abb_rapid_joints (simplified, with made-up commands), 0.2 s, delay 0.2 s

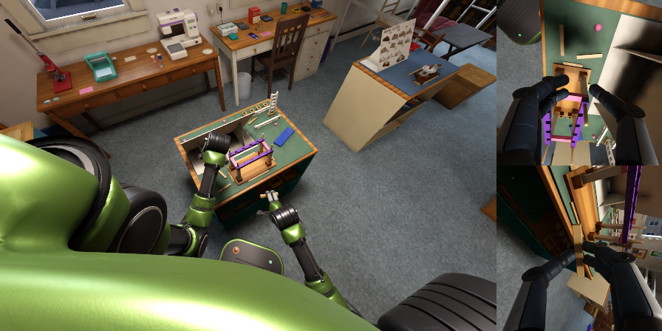R joints -41 -21 118 -4 -82 14, 392 5 139, 73 37 -57, 51 26 82, 7, tips 0 -13 145, 12 12 146, -12 11 146. L joints 2 -3 120 -27 -87 -134, 477 280 211, 6 -5 -100, 61 79 0, 30, tips 0 24 146, 12 -23 147, -12 -23 147. Torso joints 726. Base. Camera 95 20 934, 47 15 -87, 30 -96 0
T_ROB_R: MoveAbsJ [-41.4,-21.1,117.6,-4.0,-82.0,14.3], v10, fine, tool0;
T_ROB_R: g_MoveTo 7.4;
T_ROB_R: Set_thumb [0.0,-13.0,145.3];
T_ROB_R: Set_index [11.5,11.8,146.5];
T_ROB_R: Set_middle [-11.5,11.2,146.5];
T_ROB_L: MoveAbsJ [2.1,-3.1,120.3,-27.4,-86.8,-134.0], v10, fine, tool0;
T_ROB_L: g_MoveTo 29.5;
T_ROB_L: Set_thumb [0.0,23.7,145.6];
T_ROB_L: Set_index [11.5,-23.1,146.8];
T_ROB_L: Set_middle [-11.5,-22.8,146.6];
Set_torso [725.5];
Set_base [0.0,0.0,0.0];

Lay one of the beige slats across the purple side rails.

T_ROB_R: MoveAbsJ [-41.3,-21.0,117.6,-4.0,-82.0,14.3], v10, fine, tool0;
T_ROB_R: g_MoveTo 0.0;
T_ROB_R: Set_thumb [0.0,-5.2,142.1];
T_ROB_R: Set_index [11.5,5.4,144.1];
T_ROB_R: Set_middle [-11.5,4.4,144.0];
T_ROB_L: MoveAbsJ [-0.7,-13.1,114.6,-31.6,-77.1,-124.7], v300, fine, tool0;
T_ROB_L: Set_thumb [0.0,23.8,145.6];
T_ROB_L: Set_index [11.5,-22.8,146.8];
T_ROB_L: Set_middle [-11.5,-22.4,146.6];
Set_base [0.1,-0.1,0.0];
